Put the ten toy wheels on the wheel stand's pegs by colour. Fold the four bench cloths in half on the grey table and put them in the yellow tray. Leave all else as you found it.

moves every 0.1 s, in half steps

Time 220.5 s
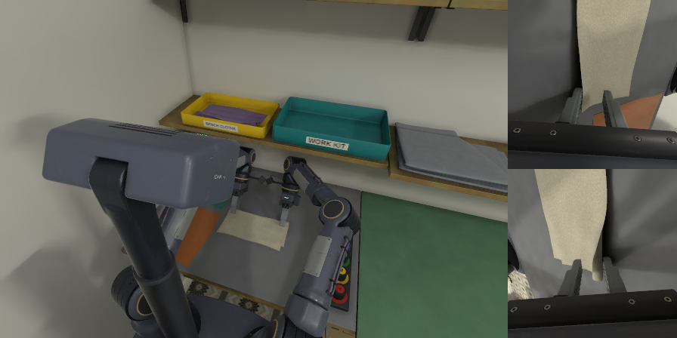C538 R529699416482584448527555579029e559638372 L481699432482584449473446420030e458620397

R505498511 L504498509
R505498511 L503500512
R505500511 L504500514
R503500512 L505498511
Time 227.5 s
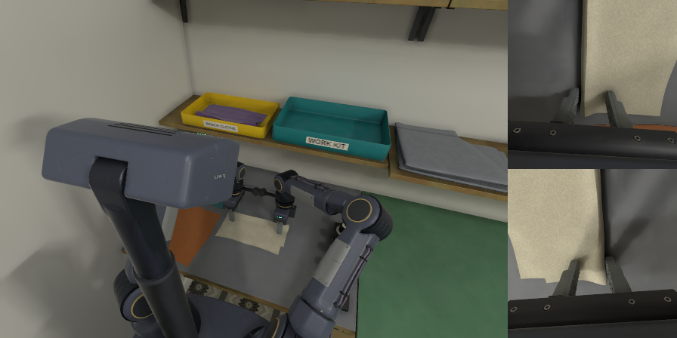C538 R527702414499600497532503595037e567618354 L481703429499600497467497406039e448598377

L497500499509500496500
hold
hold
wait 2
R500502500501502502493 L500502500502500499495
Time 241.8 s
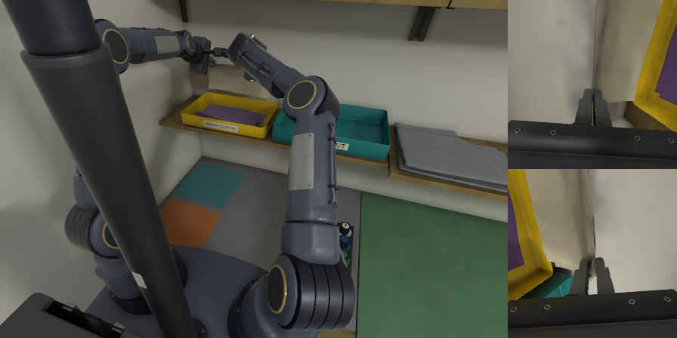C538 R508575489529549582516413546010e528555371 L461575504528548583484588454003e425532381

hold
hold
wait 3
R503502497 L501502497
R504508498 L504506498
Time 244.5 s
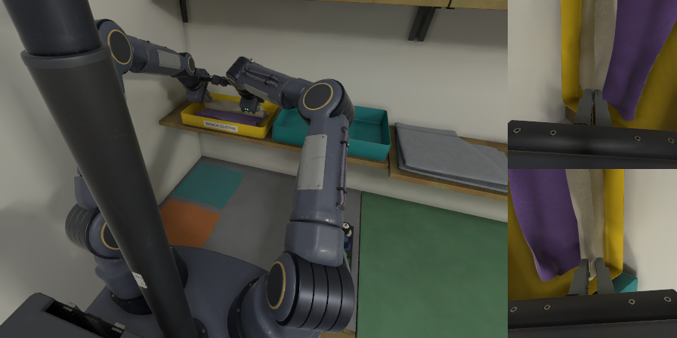C538 R503605472521575563524434571010e536556371 L457605488522575562476566428003e426532380

R490520465486500504500 L492518464487500505500
R490518465487500505500 L491516467487500505500
R492518466487500505500 L490518465487500505500
R491518467487500505500 L491518467486500504500
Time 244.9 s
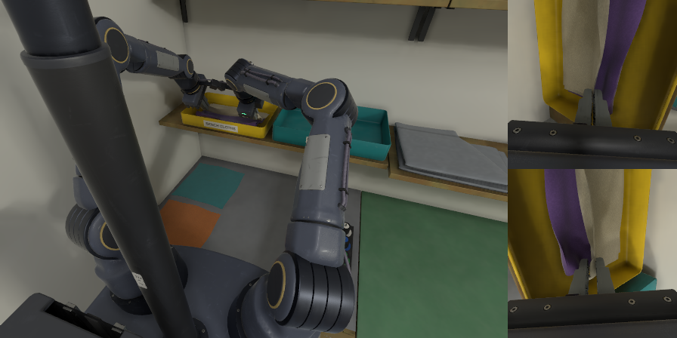C538 R501609465518582555526442577010e537556371 L455609481519582555474558423003e426530378

R491516469488500503500 L491516469488500503500
R493514473490500502500 L493514473491500504500
R494508481493500503500 L496508480493500503500
R496504486 L496504486494500502500
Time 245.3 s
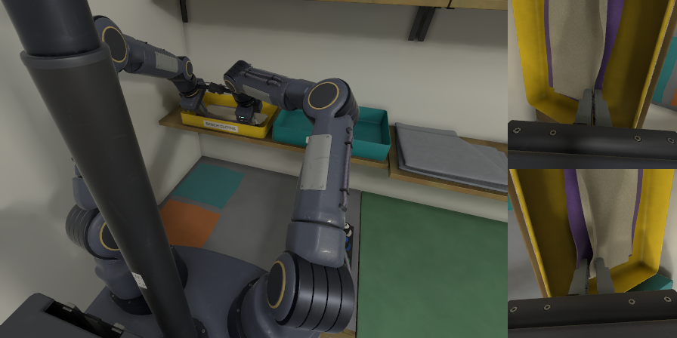C538 R499612461516585549527448581010e538556370 L453612476517586549473552419003e426530377

R499502492498500501500 L499502492
hold
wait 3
R502498499500500500510 L500496500500500500510
R503496501 L502494504500500500515
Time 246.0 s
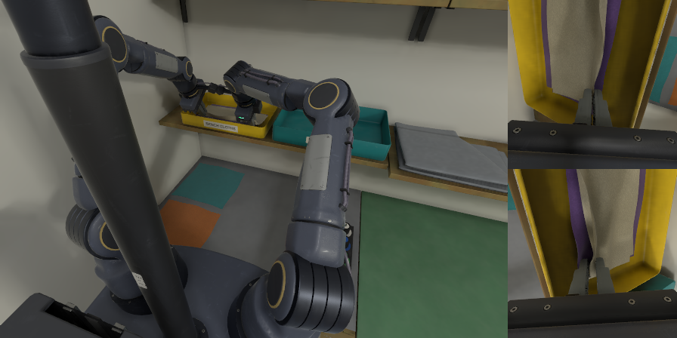C538 R499612461516586549527448581010e538556370 L453612476517586549473551419003e426530377

R502496499500502500500 L503494501
R501494497500502500514 L502492499501500502516
R500494494 L500492496
R499494492 L499494492
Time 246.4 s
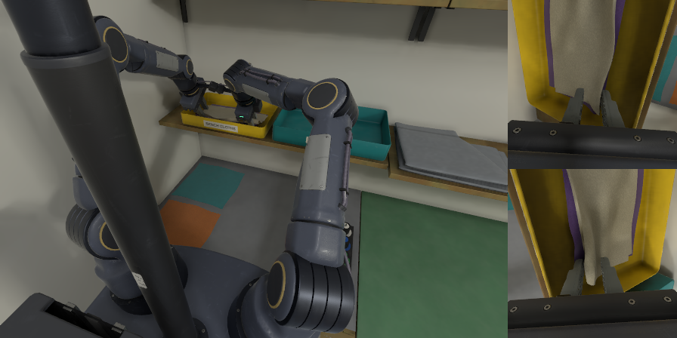C538 R499612461517586548528449581024e538556370 L453611477516586549472551419024e426530377

R498496490 L497496488
R497496488e508502499 L497494488
R497494488 L499494487
R500494489 L499492487
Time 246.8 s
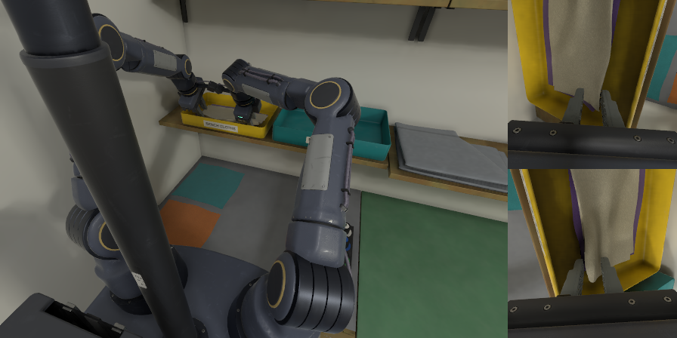C538 R498611459517586549528449581024e539555370 L452610475516586549472551419024e425529376

R500490494 L499488492
R500486496 L500484494
R500482496 L500482496
R500480496 L501480497
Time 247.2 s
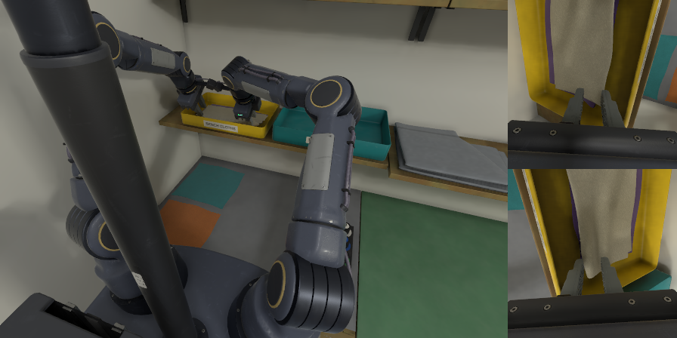C538 R498609458517586548528449581024e538554369 L452608474516586549472551419024e425528374

R501476497 L501478497
R501474497 L501476497
R501476497 L501476497
R501480497 L501480497
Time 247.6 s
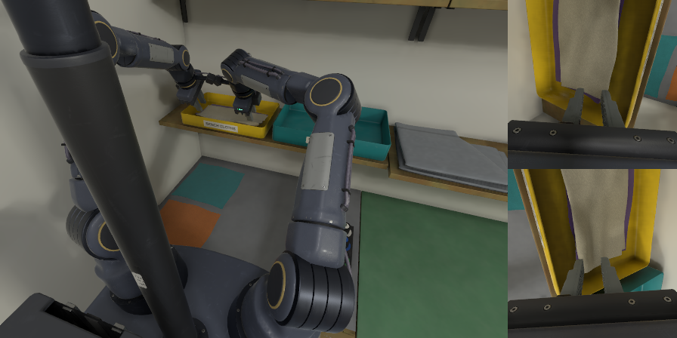C538 R498604458517586549528449581024e538553368 L452603474516586549472551419024e424527373

R501488497 L501486497
hold
hold
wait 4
L501500497
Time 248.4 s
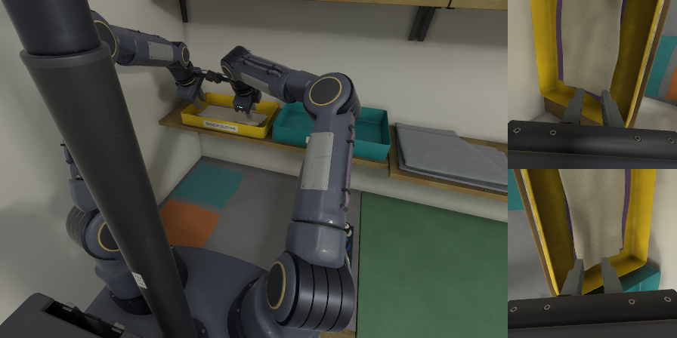C538 R498603458517586549528449581024e537552368 L452602474516586549472551419024e424527373

hold
hold
hold
R501494487 L498494490
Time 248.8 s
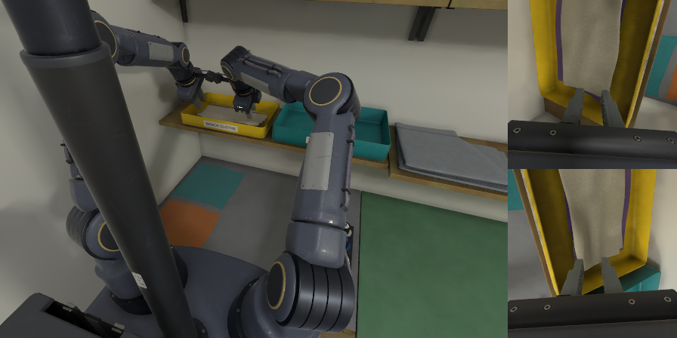C538 R498603458517586548528449581024e537552368 L452602474516586549472551419024e424527373

R499488477 L496490480e503494486
R498480460498500501500 L494484466499500503500e498490475
R499476446496498502500 L495482457499498503500e491486467
R506476432494498502500 L495480446497498503500
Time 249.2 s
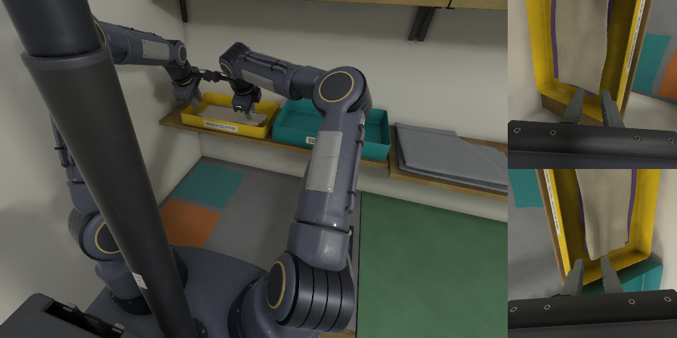C538 R498599449516587547528450582024e540548364 L451599467515586548472550418024e423525367

R513480423493500503534 L497480436495498504534
R522488419489500505500 L499486431492498506500
R531496420484500504500e548482458 L502494428488498507500
R538504421483500505500 L505500429486500508500
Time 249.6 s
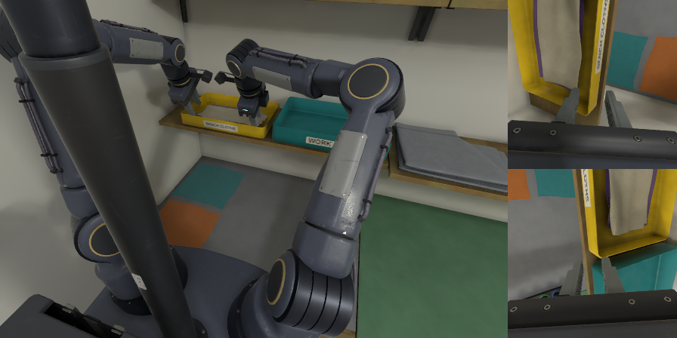C538 R503597433513591540529458586033e549542355 L451597452510590543471544415044e418522358

R541508422483500505500 L507504430483500507500
R539508423483500507500 L507510430483500507500
R537512424485500506500 L507516430483500507500
R538520425483500505500 L504524431483500505500
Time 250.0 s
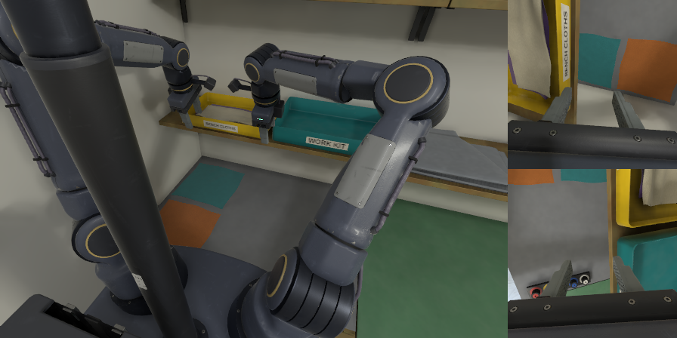C538 R511599417509595530530469590058e558538343 L452600438506595531469532410058e415521353

R536526426483500505500 L501528435482500503500
R536530426483500505500e534496457 L500536437480500504500
R536532426483500505500 L499540440480500504500
R535532429483500505500 L498540442482500503500
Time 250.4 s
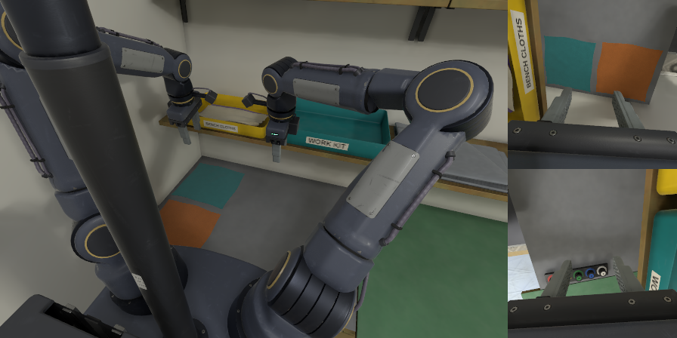C538 R519606402506598518531481593058e565536333 L452608425503598518469518407058e413520352

R533532430483500505500 L496540443483500501500
R531528433485500506500 L495536448486502502500
R524524444487500505500 L497530456487502501500
R519518457490500502500 L498524464490500502500
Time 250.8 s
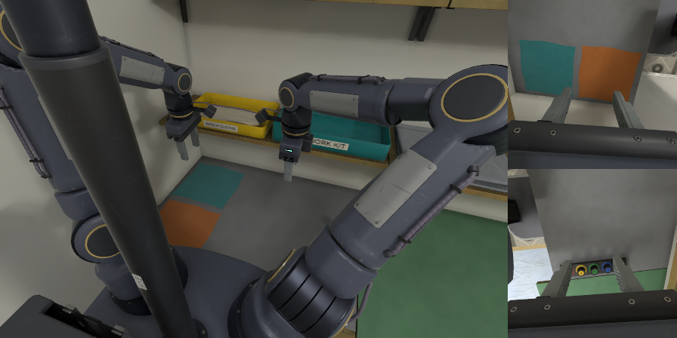C538 R525612389502600508532492595058e569535324 L451615415502600508468508406058e413520352

R512510471494500500500 L499514477492500501500
R506506484 L499506487
R502500495498500501500
R499498498
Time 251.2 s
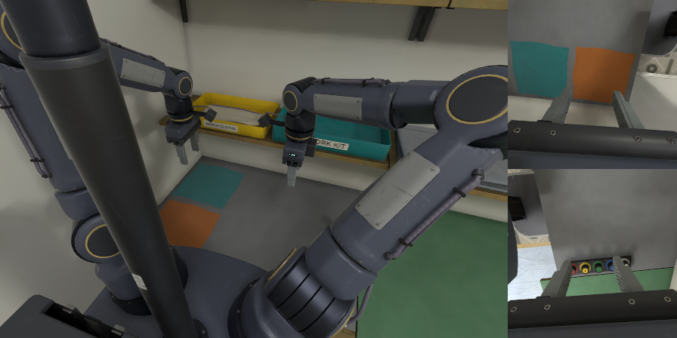C538 R527613386502600505532494595058e569534321 L451617413502600505468505406058e413520352

hold
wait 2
R497500499
L498500501
hold
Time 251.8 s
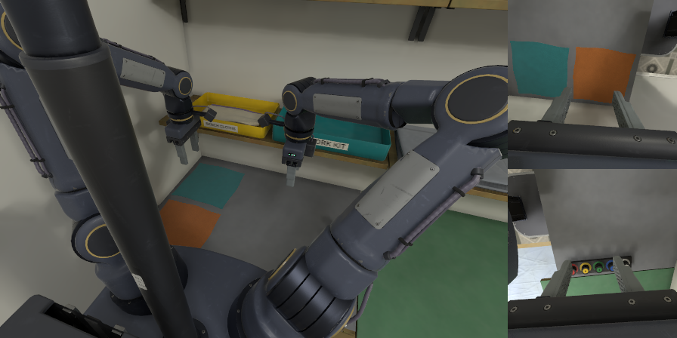C538 R526613386502600505532495595058e569534322 L451617413502600505468506406058e413520352

L499498498
R499498498
hold
R499500498 L499502498
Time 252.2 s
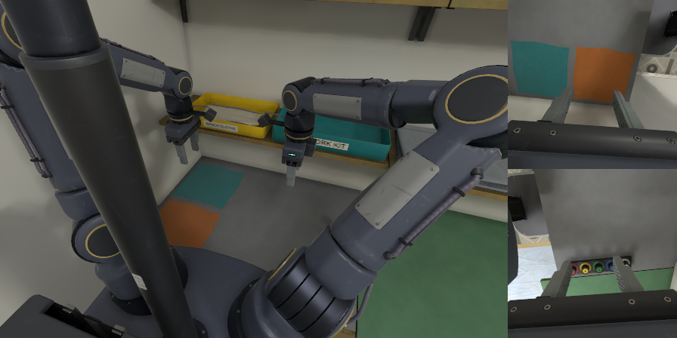C538 R526613386502600505532495595058e569534322 L451617413502600505468506406058e413520352

R499508498e503512503 L499508498e506508498
R499518498e503522503 L499516498e506518498
R499526498e503530501 L499526498e502528499
R499532498e500536500 L499534498e500536500
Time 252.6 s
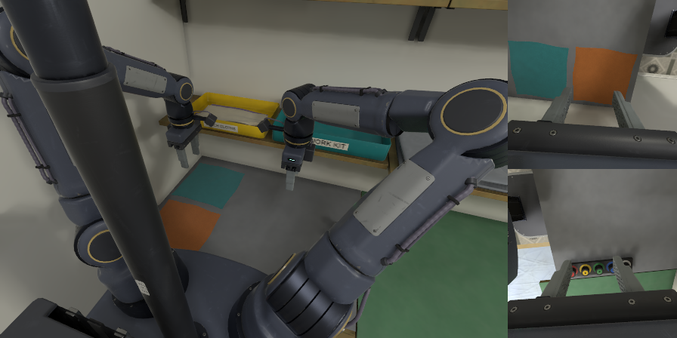C538 R526618387502600505532494595058e570538322 L451621413502600505468506406058e414524352

R499542498e501542502 L498542496e501542502
R499550498e502544504 L498548496e503542503
R499550498e502544504 L499550498e506540504
R499544498e503544501 L499546498e503542503
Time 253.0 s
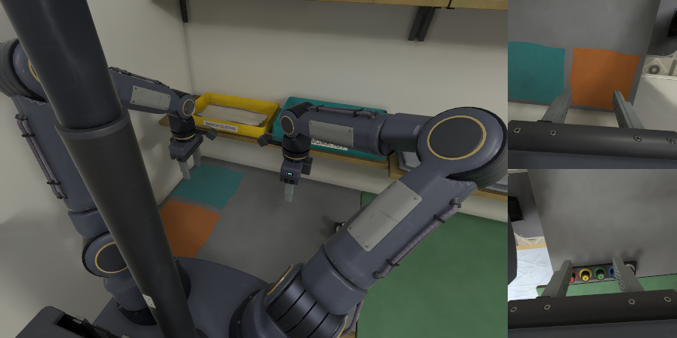C538 R526629387502600505532495595058e570548323 L451632413502600505468505406058e415533352

R499538498e502542499 L499538498e500542500
R499540498e500542500 L499538498e500542500
R499540498e500542500 L499540498e501542502
R499542498e500542500 L499542498e501542502
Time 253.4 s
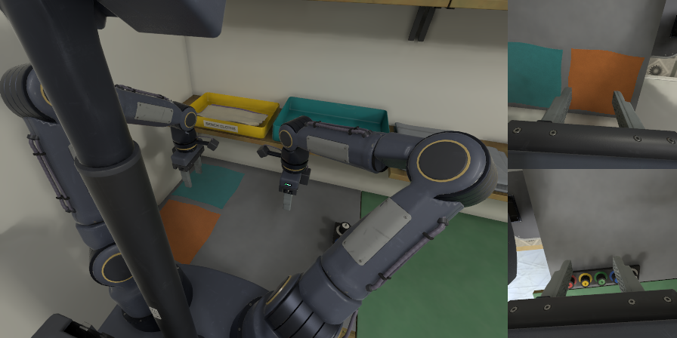C538 R526637387502600505532494595058e570556323 L451641413502600505468505406058e415542352

R499540498e500544500 L499542498e500542500
R499540498e500542500 L500540500e503542501
R499540498e500542500 L499538498e500542500
R499542498e501544502 L501542497e501542502
